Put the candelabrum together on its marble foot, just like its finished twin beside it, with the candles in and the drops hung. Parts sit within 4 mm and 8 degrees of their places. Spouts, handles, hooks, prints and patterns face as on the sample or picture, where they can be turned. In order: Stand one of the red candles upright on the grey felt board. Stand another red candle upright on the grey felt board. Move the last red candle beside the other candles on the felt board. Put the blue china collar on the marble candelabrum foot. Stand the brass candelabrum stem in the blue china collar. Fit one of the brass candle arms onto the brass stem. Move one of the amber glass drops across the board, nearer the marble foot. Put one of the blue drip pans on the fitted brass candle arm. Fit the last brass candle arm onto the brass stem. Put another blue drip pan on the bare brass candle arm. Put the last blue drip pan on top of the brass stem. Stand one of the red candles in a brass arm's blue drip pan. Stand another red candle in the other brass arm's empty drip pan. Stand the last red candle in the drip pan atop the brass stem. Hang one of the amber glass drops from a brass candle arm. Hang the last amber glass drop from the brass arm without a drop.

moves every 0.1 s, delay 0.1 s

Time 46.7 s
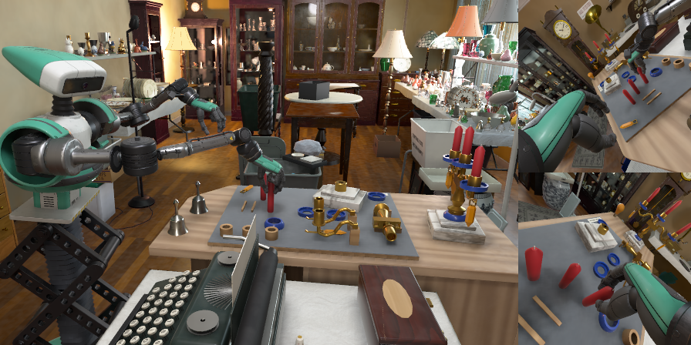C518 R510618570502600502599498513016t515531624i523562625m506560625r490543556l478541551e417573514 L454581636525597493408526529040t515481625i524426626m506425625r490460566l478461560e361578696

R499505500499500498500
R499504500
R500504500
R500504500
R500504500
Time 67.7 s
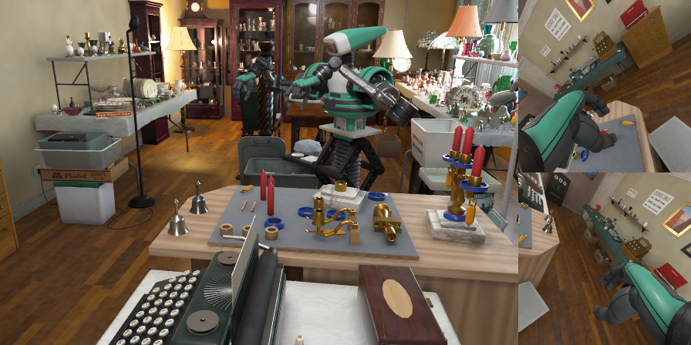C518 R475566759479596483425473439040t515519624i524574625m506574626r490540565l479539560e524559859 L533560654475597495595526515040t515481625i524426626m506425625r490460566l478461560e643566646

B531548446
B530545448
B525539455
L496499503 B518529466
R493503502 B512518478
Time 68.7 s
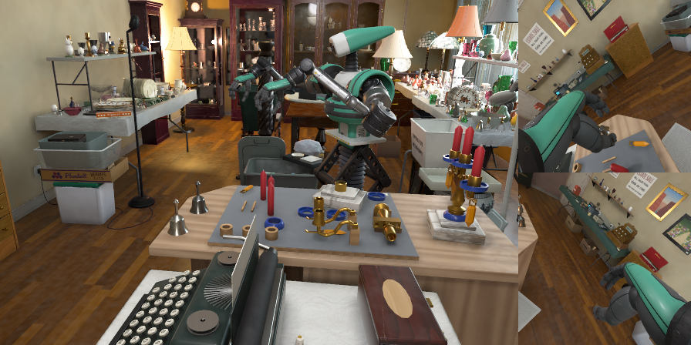C518 R473566756476596488414473456040t515519624i524574625m506574626r490540565l479539560e541560841 L508560641474597501597526495040t515481625i524426626m506425625r490460566l478461560e608567609

hold
hold
hold
hold
hold
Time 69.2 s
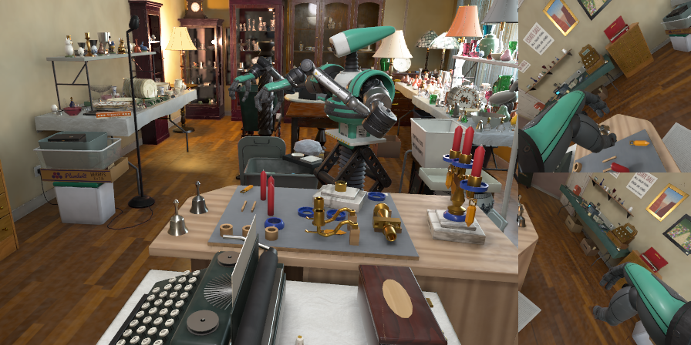C518 R472566755476596488414474456040t515519624i524574625m506574626r490540565l479539560e541560841 L507561640475597501597525495040t515481625i524426626m506425625r490460566l478461560e608567609

L507502492501496499500t500503499i500497499m500497500
L513506483501491499500t500508499i500491499m500491500
L519509476501487498500t500510500i500490500m500490500
L524510472502484497500
L526510471503482497500i500497500
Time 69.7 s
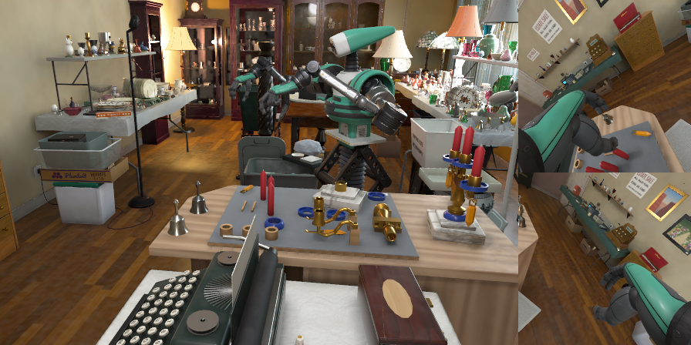C518 R472566755476596488414474456040t515519624i524574625m506574626r490540565l479539560e541560841 L514564632477597499597523510058t515489624i524417625m506416625r490460566l478461560e616564608

L526511471502482497500
L525511472502483497500
L525512473502483497500
L526513475502483497500e533455514
L527515477502483497500
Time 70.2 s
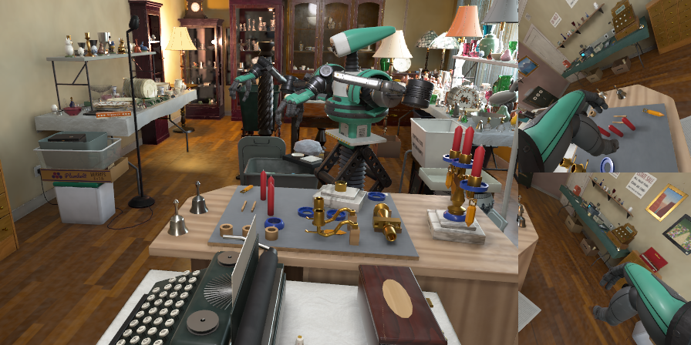C518 R473566755476596488414473456040t515519624i524574625m506574626r490540565l479539560e541560841 L528570617482598497589518542062t515492625i524415625m506415625r490460566l478461560e639542609

L527517480502483497500
L528519483502482497500
L528520486502482497500
L528522489502483497500
L529524492502483497500
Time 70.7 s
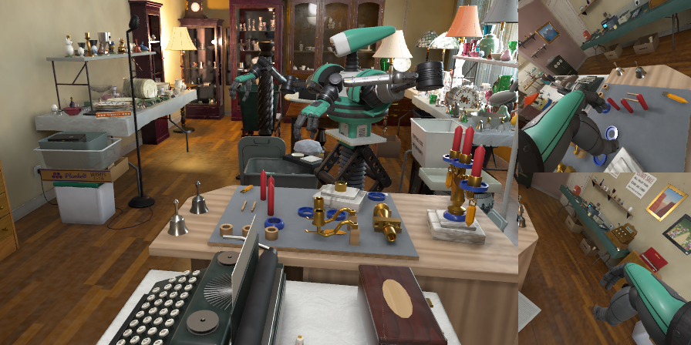C518 R473566755476596488414473456040t515519624i524574625m506574626r490540565l479539560e541560841 L543581607488599496571511570062t515492625i524415625m506415625r490460566l478461560e651528617

L530525494502483497500
L530526495502483497500
L530527495502482496500
L530527496502482496500
L529527496502483497500
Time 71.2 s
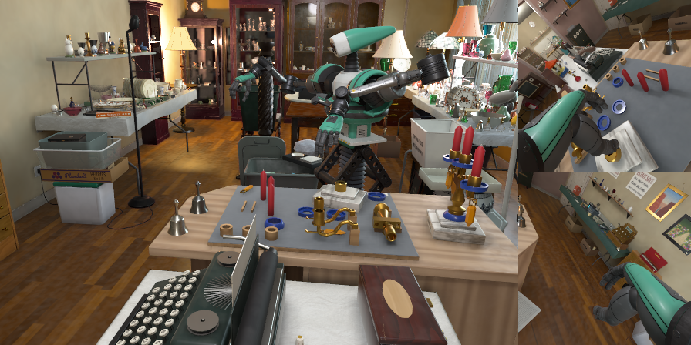C518 R473566755476596488414473456040t515519624i524574625m506574626r490540565l479539560e541560841 L560595604494600497544505590062t515492625i524415625m506415625r490460566l478461560e655522622

L529526495502483497500
L529526496502484497500
L524526497501486497500
L518526497501489498500
L510523498501494499500
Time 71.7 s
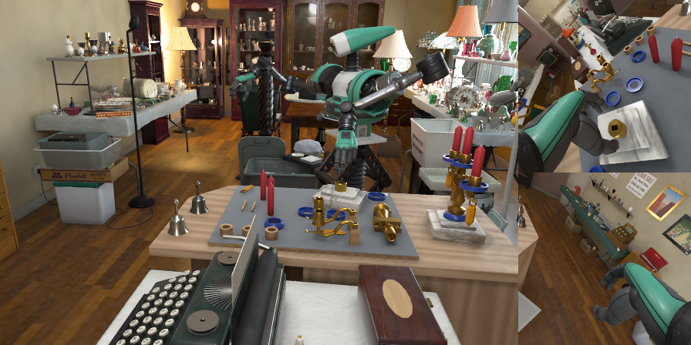C518 R473566755476596488414473456040t515519624i524574625m506574626r490540565l479539560e541560841 L575610602499600499516501599062t515492625i524415625m506415625r490460566l478461560e655521622

L504518499
L501510500
hold
hold
hold
L499506500
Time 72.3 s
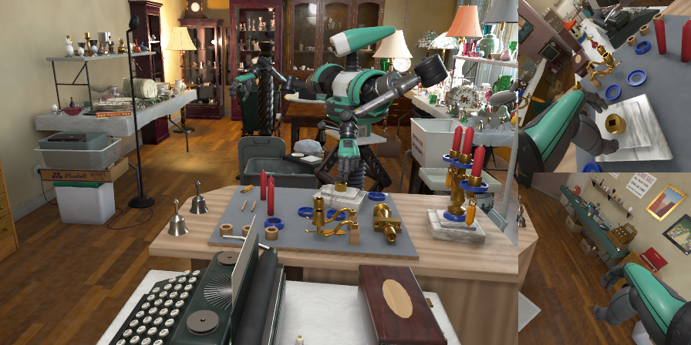C518 R473566755476596488414473456040t515519624i524574625m506574626r490540565l479539560e541560841 L577616602500600500513500599062t515492625i524415625m506415625r490460566l478461560e653523620

L498514499499499499500
L498517498
L498517498
L499515500
L500512501
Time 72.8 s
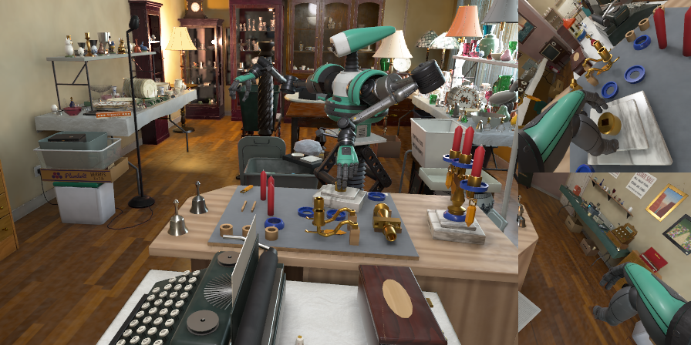C518 R473566755476596488414473456040t515519624i524574625m506574626r490540565l479539560e541560841 L576624601501600499512501599062t515492625i524415625m506415625r490460566l479461560e649528616

L501507500
hold
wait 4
L499499499
hold
hold
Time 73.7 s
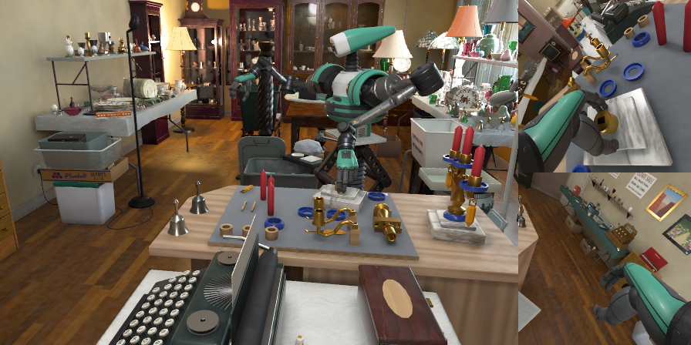C518 R473566755476596488414473456040t515519624i524574625m506574626r490540565l479539560e541560841 L576626601501600499512501599062t515492625i524415625m506415625r490460566l478461560e648530615

hold
Lt500495500i500505500m500505500
hold
Lt500495500i500505500m500505500
Lt500496500i500505500m500505500
Lt499496500i500505500m500505500
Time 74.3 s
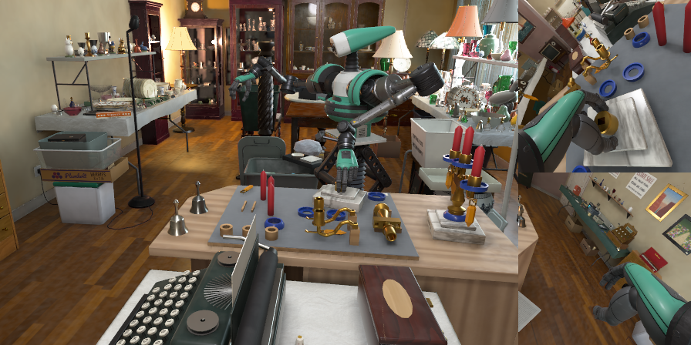C518 R473566755476596488414473456040t515519624i524574625m506574626r490540565l479539560e541560841 L576626601501600499512501599051t516487625i524420625m506420625r490460566l478461560e648530615

Lt499496500i500505500m500505500
Lt500496500i500505500m500505500
Lt500496500i500505500m500505500
Lt500496500i500505500m500501500
Lt500495500i500499500m500499500
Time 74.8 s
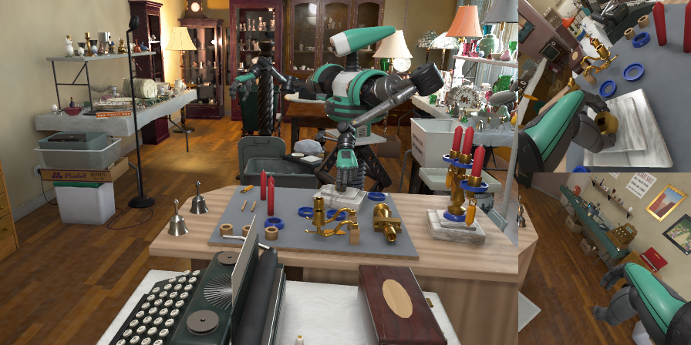C518 R473566755476596488414473456040t515519624i524574625m506574626r490540565l479539560e541560841 L576626601500600499512501599038t515481625i524428626m506427625r490460566l478461560e648530615

Lt500494499i499503499m500503499
Lt501483496i499509498m500509497r500500497l500500497
L500500500t502475493i498515497m500514496l501500497
Lt502474493i498515497m499514496r500500497
Lt503472492i498516497m499515496r500500497l501499497
Lt503472491i498516496
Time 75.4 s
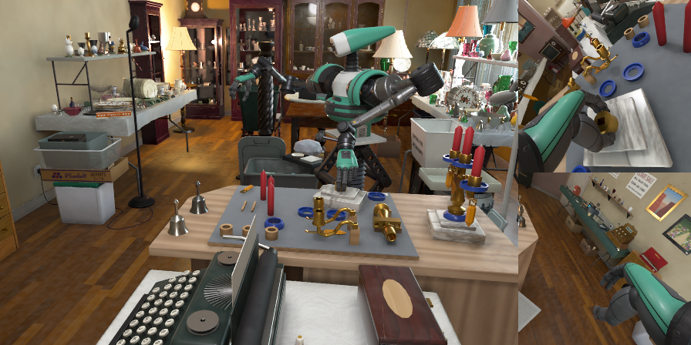C518 R473566755476596488414473456040t515519624i524574625m506574626r490540565l479539560e541560841 L575626601500600499512501599035t515478624i524429625m506428625r490460563l479461557e648530615

Lt503471491r500500497l500500498
Lt503470491m500515495r500500497l500500498
Lt503470490l500500498
Lt503469490r500499497l500499498
Ll500499498
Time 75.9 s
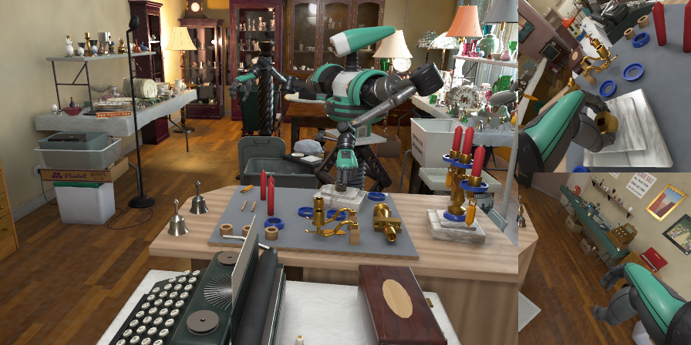C518 R473566755476596488414473456040t515519624i524574625m506574626r490540565l479539560e541560841 L575626601500600499512501599034t515478624i524429626m505429625r490460559l479460553e648530615

L500498500
L500496500r499499499l500499499
L500493500
L500490500
L500489500i498516495m500515494r500498499
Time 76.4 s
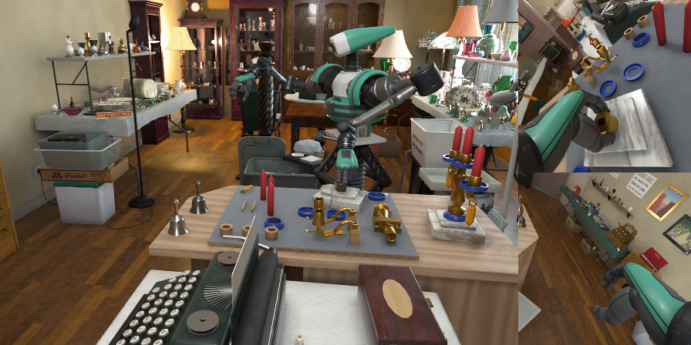C518 R473566755476596488414474456040t515519624i524574625m506574626r490540565l479539560e541560841 L576626601501600499512501599034t515479625i524429626m506429626r490458556l478458551e648530615

hold
hold
hold
hold
L500492501500497500500
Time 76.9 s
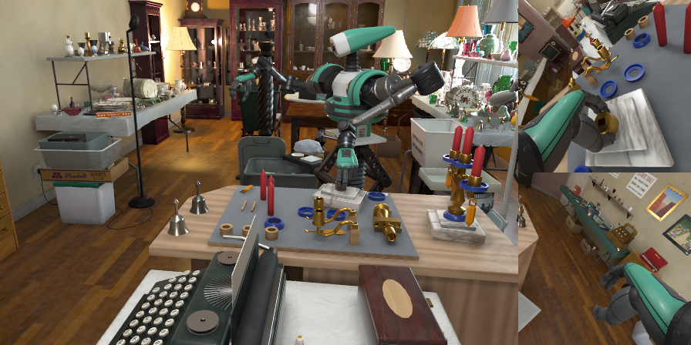C518 R473566754476596488414474456040t515519624i524574625m506574626r490540565l479539560e541560841 L576625601501600499512501599034t515479625i524429626m506429626r490457556l478458551e649529616

L500491501500493500500
L500491502500491501500
L500492502499491500500
L500492502499492500500
L500486502500492500500
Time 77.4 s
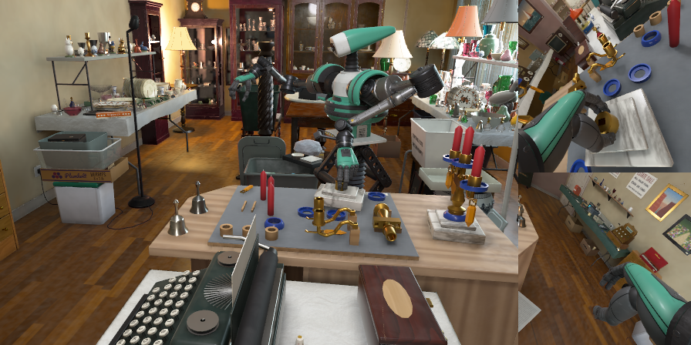C518 R473566754476596488414474456040t515519624i524574625m506574626r490540565l479539560e541560841 L575624601500600499501501600034t515479625i524429626m506429626r490457556l478458551e647532614

L501487501500492500500
L501491501500491500500
L501494502500491500500
L500493502499492500500
L500495501499493500500
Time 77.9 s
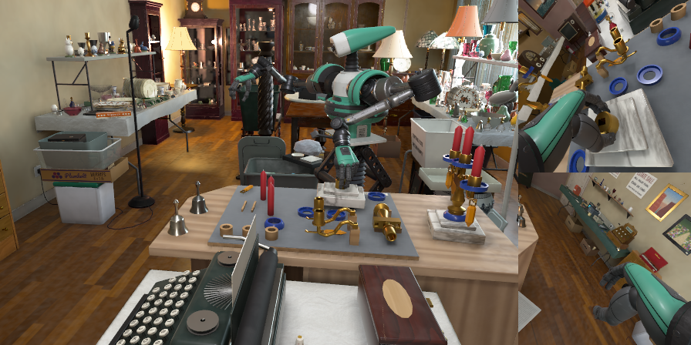C518 R473566754476596488414474456040t515519624i524574625m506574626r490540565l479539560e541560841 L576623601500600500484500599034t515479625i524429625m506429626r490457556l478458551e646535613

L500497502500494500500
L500500502
L501501502500499500500
L501499502
hold
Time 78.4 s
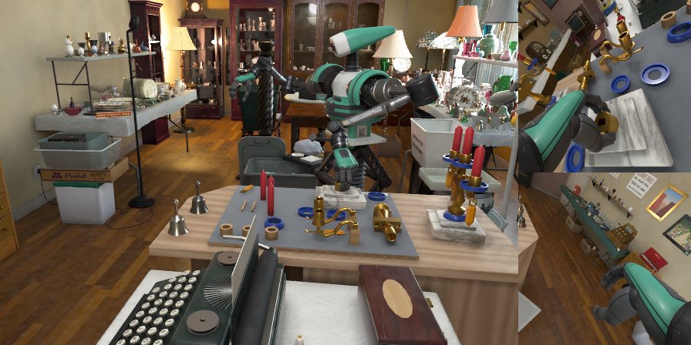C518 R472566754476596488414474456040t515519624i524574625m506574626r490540565l479539560e541560841 L575626601500600500476501597034t515479625i524429625m506429626r490457556l478458551e644539611

hold
hold
hold
L501497501
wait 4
L500498501
hold
hold
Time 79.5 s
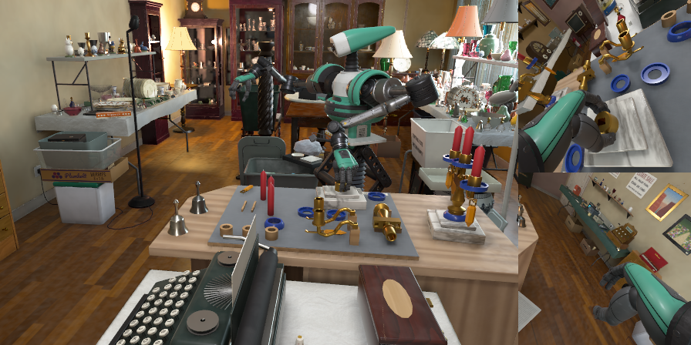C518 R473566755476596488414473456040t515519624i524574625m506574626r490540565l479539560e541560841 L576626601500600499476501597034t515479625i524430625m506429625r490457556l478458551e644539611

hold
L501499501
L501500501
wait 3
L500493500
hold
hold
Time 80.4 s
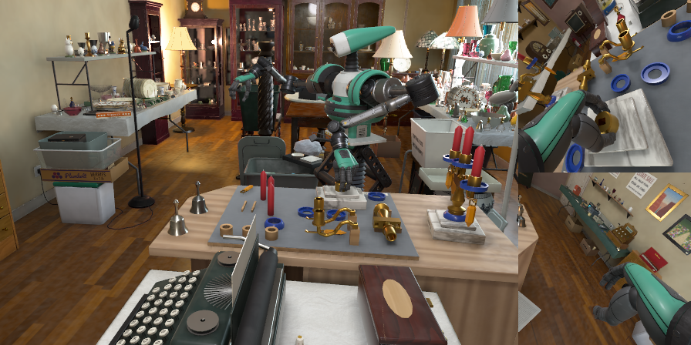C518 R473566755476596488414474456040t515519624i524574625m506574626r490540565l479539560e541560841 L576626601501600500476500597034t515479625i524430625m506429625r490457556l478458551e644539611

hold
L500493501500500500500
hold
L500493501
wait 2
L501492502
hold
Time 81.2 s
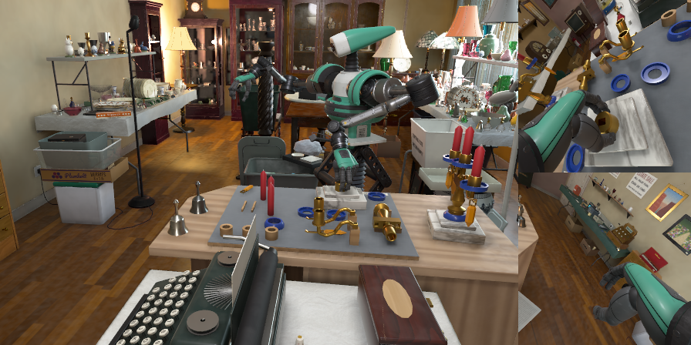C518 R473566754476596488414474456040t515519624i524574625m506574626r490540565l479539560e541560841 L576626601501600500476500597034t515479625i524429625m506429625r490457556l478458551e644539611

L500493501
hold
hold
hold
L500499502t502474493i498513497m500512496
Lt501490498i499505499m500505499
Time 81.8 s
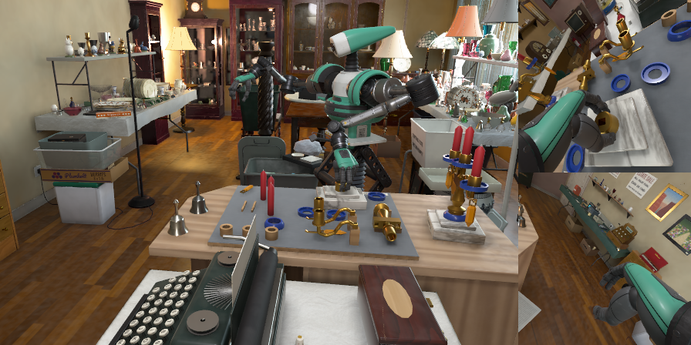C518 R473566754476596488414474456040t515519624i524574625m506574626r490540565l479539560e541560841 L576626601501600500476500597034t515479625i524430625m506429625r490457556l478458551e644539611

Lt500501500i500499500m500499500
Li500499500
Lt500502500i500499500m500499500
Lt500502500i500499500m500498500
Lt500505500i500496500m500496500r500501501l500500501
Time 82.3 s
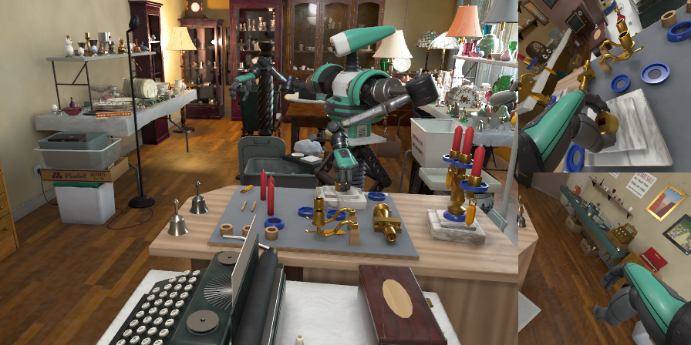C518 R473566755476596488414473456040t515519624i524574625m506574626r490540565l479539560e541560841 L576626601501600500476500597040t515481625i524427626m506426626r490457556l478458551e644539611

Lt500509499i499489499m500490499r500502504l501502503
Lt500510499i499488499m501489499r500501503l501503504
Lt500507500i500493500m501493500r500502506l500501503
Lt500503500r500501504l500500502
Lr500500504l500500502
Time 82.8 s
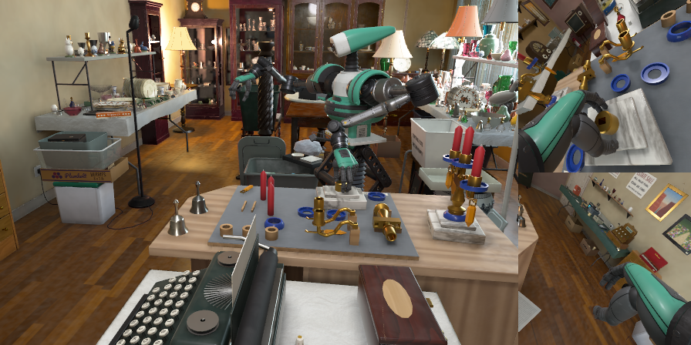C518 R473566755476596488414473456040t515519624i524574625m506574626r490540565l479539560e541560841 L576625601501600500476500597063t515492624i524414625m506415625r490459561l478460555e644539611

Lr500500502
Lr500500502l501500502
Lr500500502
Lr500500502l500500502
Ll500500502
L500499500t500502500i500498500m500498500
L500495500499500500500t500507500i500493500m500493500
L500489499t500509501i500491500m500491500
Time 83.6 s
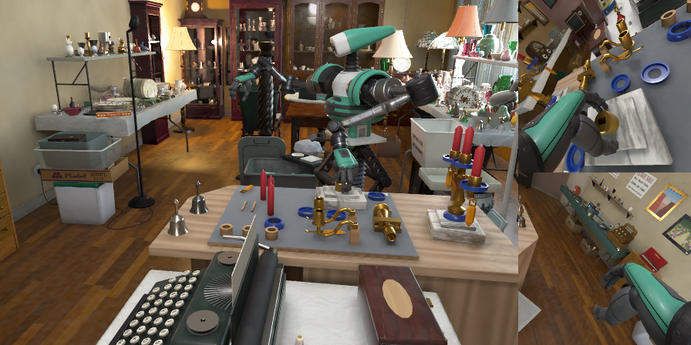C518 R473566755476596488414473456040t515519624i524574625m506574626r490540565l479539560e541560841 L576625601501600500476500597063t515492624i524414625m507414626r490459566l478461559e644539611

L499483499
L497480498500501500500t500503500
L488486491500506500500
L477494481500511500500
L468501474500515500500
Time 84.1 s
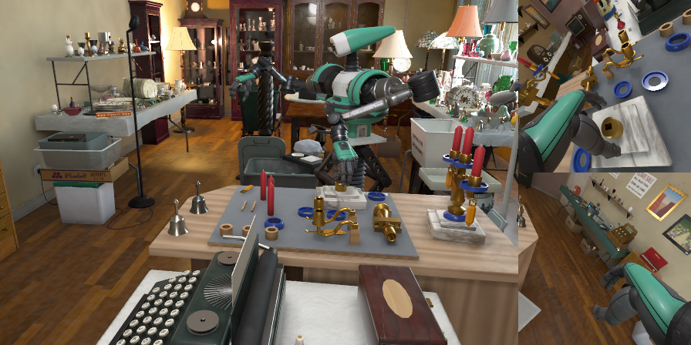C518 R473566755476596488414473456040t515519624i524574625m506574626r490540565l479539560e541560841 L573618599501600499480501598081t515501625i524405626m507405626r490459566l478461559e645536612

L463504469500518501500
L461506468500519501500
L461505468499519500500
L461505469499519500500
L461506469500519501500
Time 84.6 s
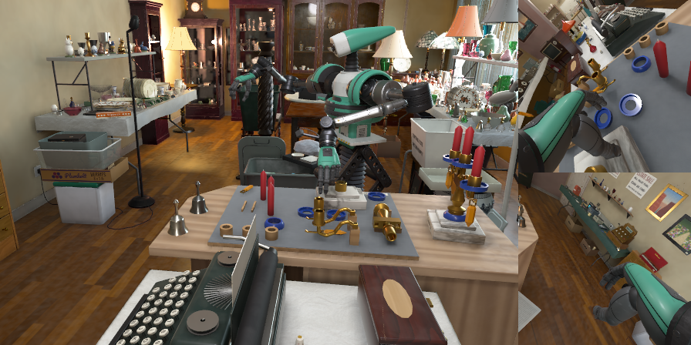C518 R473566755476596488414473456040t515519624i524574625m506574626r490540565l479539560e541560841 L554620583501600500512500599081t515501625i524405626m507405626r490459566l478461559e639547609

L460506468499519501500
L460506468499519501500
L460506468499519501500
L461506468499519501500
L461505468499519501500
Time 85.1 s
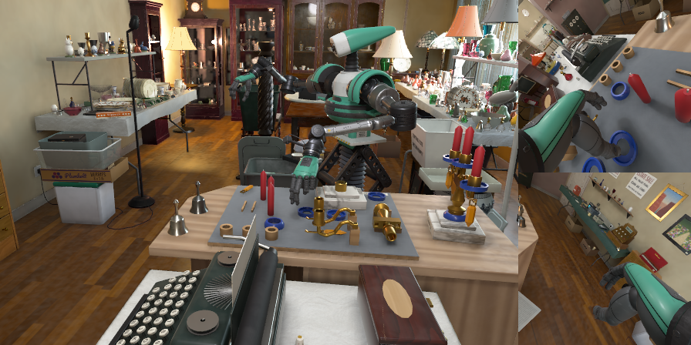C518 R473566755476596488414473456040t515519624i524574625m506574626r490540565l479539560e541560841 L532623566501600500546500589081t515501625i524405626m507405626r490459566l478461559e626563608

L461505469499518501500
L466509473499516501500
L472512478499513501500
L483515486499508501500
L493516494
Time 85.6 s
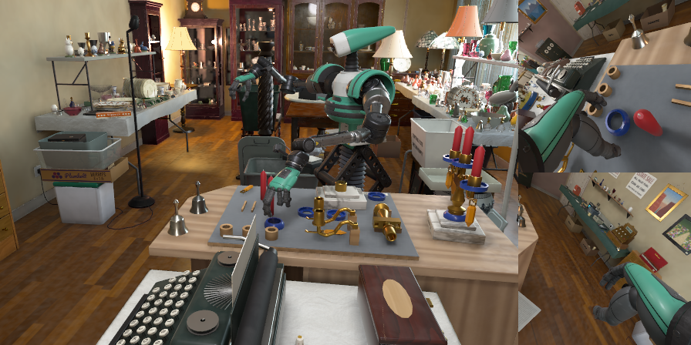C518 R473566755476596488414473456040t515519624i524574625m506574626r490540565l479539560e541560841 L514627551500600501571499570081t515501625i524405626m507405626r490459566l478461559e603574612

L499511498498501501500
L500504500
L500500500500500500500
hold
hold
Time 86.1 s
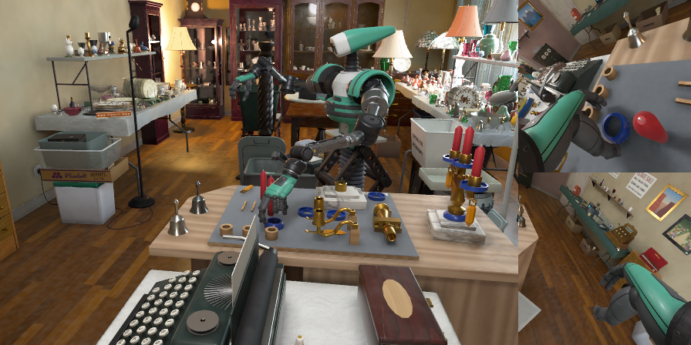C518 R473566755476596488414473456040t515519624i524574625m506574626r490540565l479539560e541560841 L512632549500600499574501568081t515501625i524405626m507405626r490459566l478461559e599575614

L500502502
L501505503
L501507502501500501500
L501508501
L500509501500500500500
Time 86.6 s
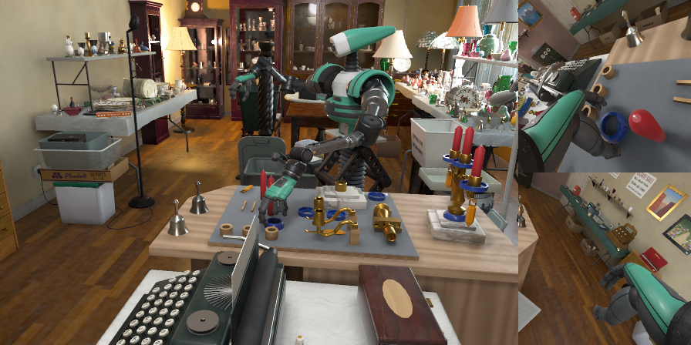C518 R473566755476596488414473456040t515519624i524574625m506574626r490540565l479539560e541560841 L512634550499600500573501568081t515501625i524405626m507405626r490459566l478461559e599576614

L500509500
L500509500
L500507500
L501504500
Lm500499500
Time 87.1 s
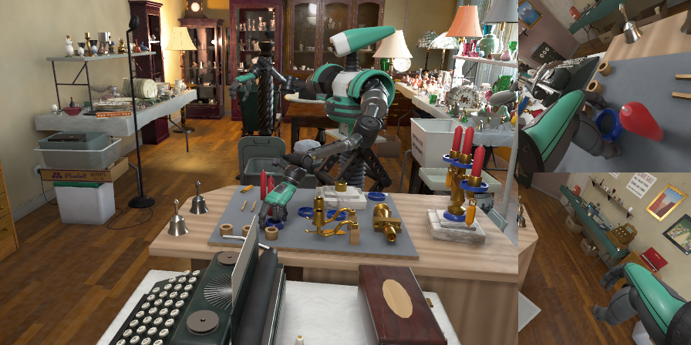C518 R473566755476596488414473456040t515519624i524574625m506574626r490540565l479539560e541560841 L512639550499600500574501568081t515501625i524405626m507406626r490459566l478461559e598578615

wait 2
Lt500496500i500505500m500505500
hold
L500501500t500496500i500504500
Lt500496500i500505500m499505500
Lt500496500
Lt500495500i500505500m500505500
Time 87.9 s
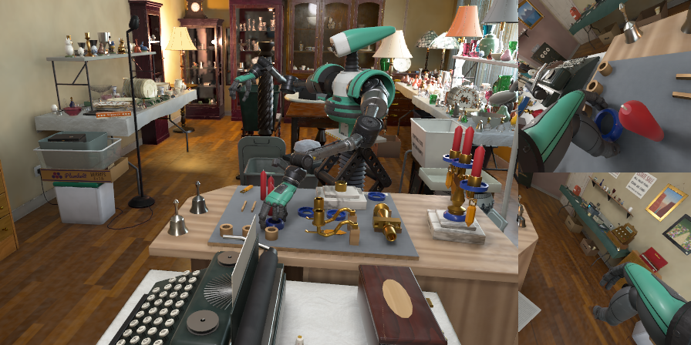C518 R473566755476596488414473456040t515519624i524574625m506574626r490540565l479539560e541560841 L512639550499600500574501568073t515498624i524411626m507407625r490459566l478461559e598578615

Lt500495500i500505500m500505500
Lt500495500i500505500m500505500
Lt500495500i500505500m500505500
Lt500499500i499500500m500505500
Lm500505500
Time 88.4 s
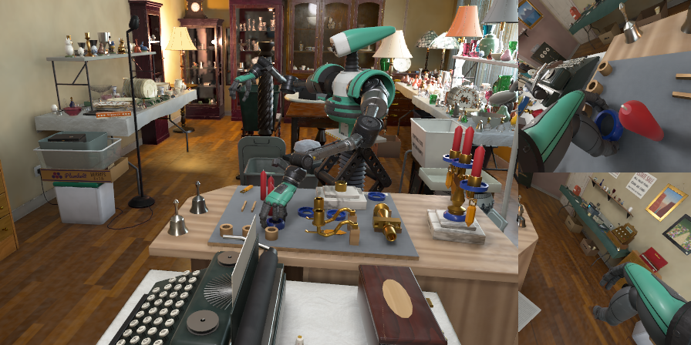C518 R473566755476596488414473456040t515519624i524574625m506574626r490540565l479539560e541560841 L512639550499600500573501568064t515494624i524418626m506412625r490459566l478461559e598578615

Lm500505500
Lm500505500
Lm500505500
Lm500505500
Lt500498500m500501500
Lt501492500i500503500m500503500r500500499l501500499
Lt501485500i500506500m500506499r500500497l501500497
Lt501482499i500508499m500508498
Lt501484499r500500497l500500497
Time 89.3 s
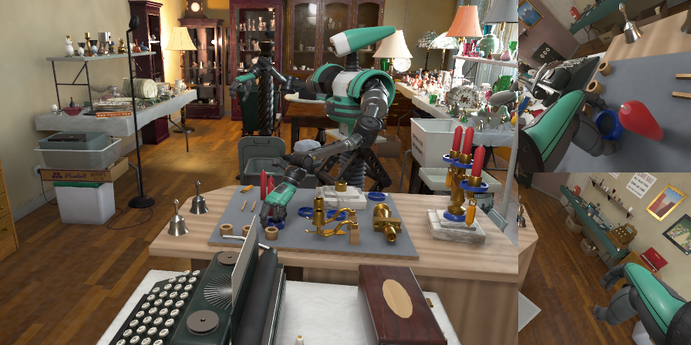C518 R473566755476596488414473456040t515519624i524574625m506574626r490540565l479539560e541560841 L512639550499600500574501568061t515493624i524418626m506416625r490459564l479461558e598578615

Lt501483499i499509499m500509499r500500497
Lr500500497l501499498
Lr500500497l501499498
hold
Lr500499497l500500498
L500497500
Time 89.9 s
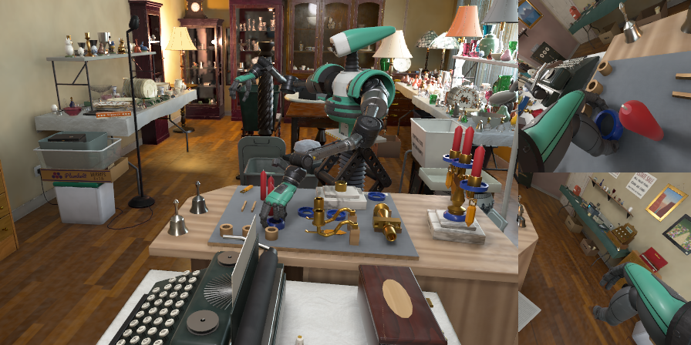C518 R473566755476596488414473456040t515519624i524574625m506574626r490540565l479539560e541560841 L512639550499600500573500568060t515493624i524418625m506417625r490460560l479460554e598578615

L500489500
L500481500t500483499r499499498l500499499
L502477502500501500500e510489493
L509477509500505500500
L519479519500510500500
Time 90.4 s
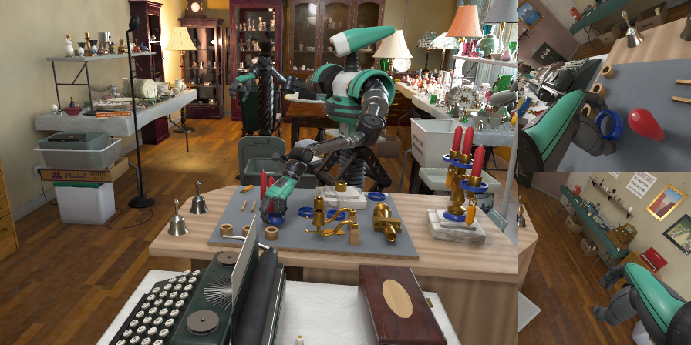C518 R473566755476596488414473456040t515519624i524574625m506574626r490540565l479539560e541560841 L512632550499600500574500567060t515493624i524418625m506417625r490458557l479459552e601575613

L528481527500514500500
L533481532500517500500
L534481535501519499500
L534481536501519499500
L533480535501518499500
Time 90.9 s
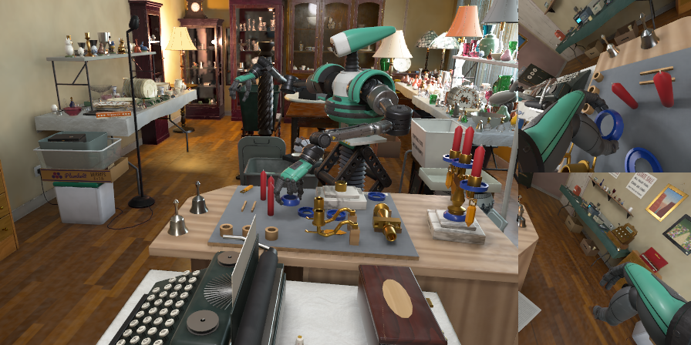C518 R473566755476596488414473456040t515519624i524574625m506574626r490540565l479539560e541560841 L527622565500600499589501546060t515493624i524418625m506417625r490458556l478459551e626563608

L534480535501518499500
L535482534500519499500e531450511
L536484533500518499500
L537487531501518499500
L539492530501518499500
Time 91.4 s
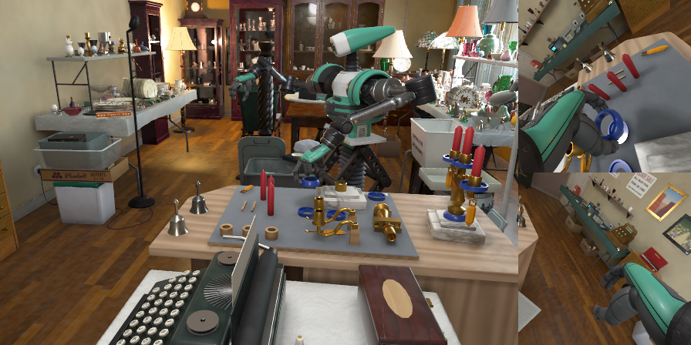C518 R473566755476596488414473456040t515519624i524574625m506574626r490540565l479539560e541560841 L545612584501600497599500513060t515493624i524418625m506417625r490458556l478459551e644537612

L540496528501518500500
L542500525500518499500
L540504522500517499500
L535507518500515499500
L525510513501511499500
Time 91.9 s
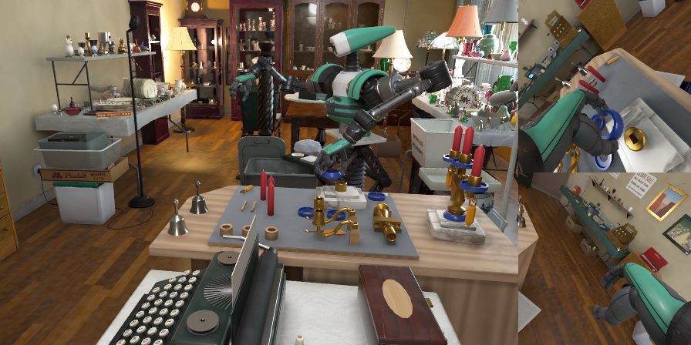C518 R473566755476596488414473456040t515519624i524574625m506574626r490540565l479539560e541560841 L567611598501600496598498481060t515493624i523418625m506417625r490458556l478459551e660528622

L514514507501506499500
L505512503
L501506500500501500500
hold
hold
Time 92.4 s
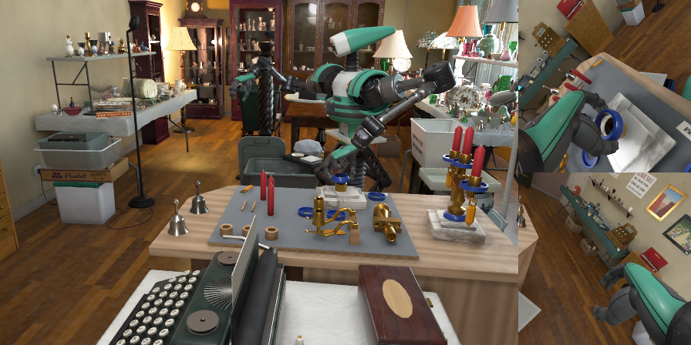C518 R473566755476596488414473456040t515519624i524574625m506574626r490540565l479539560e541560841 L575617602501600497595498470060t515493624i523418625m506417625r490458556l478459551e663530624

hold
L501500500
L503502500502500500500
L503504500502500501500
L502505500
L501505500
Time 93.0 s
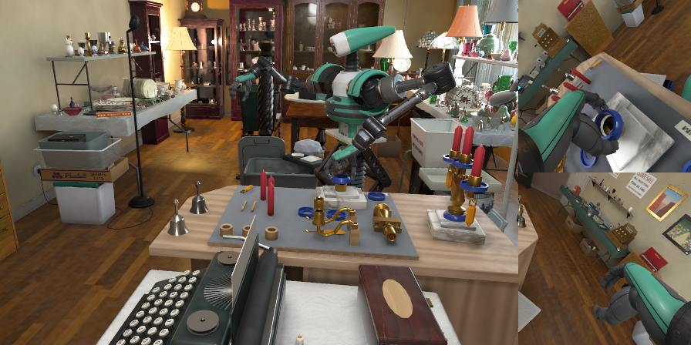C518 R473566755476596488414473456040t515519624i524574625m506574626r490540565l479539560e541560841 L575618602501600499595499470060t515493624i523418625m506417625r490458556l478459551e664530624

L500505500
L500505500
L500505500
L500505500
L500505501
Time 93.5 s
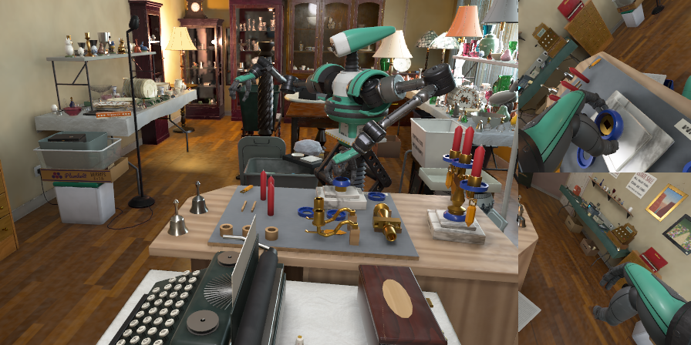C518 R473566755476596488414473456040t515519624i524574625m506574626r490540565l479539560e541560841 L576621602500600499595499470060t515493624i523418625m506417625r490458556l478459551e663532623

L500505501
L500505500
L500505500t502483499r500499499l500500499
L500505500
L501505500
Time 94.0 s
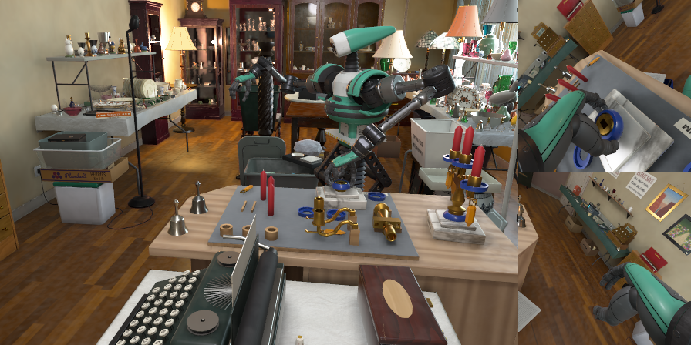C518 R473566755476596488414473456040t515519624i524574625m506574626r490540565l479539560e541560841 L575624602500600499595499470060t515493624i523418625m506417625r490458556l478459551e662533622

L500505500
L500505500
L500505500
L500504500
L501499500
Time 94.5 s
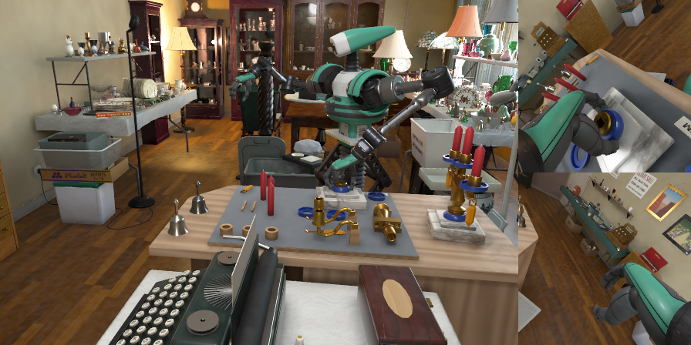C518 R473566755476596488414473456040t515519624i524574625m506574626r490540565l479539560e541560841 L575626602500600499595500470060t516493624i523419625m506417625r490457556l478459551e662534621

hold
L500500500
hold
hold
hold
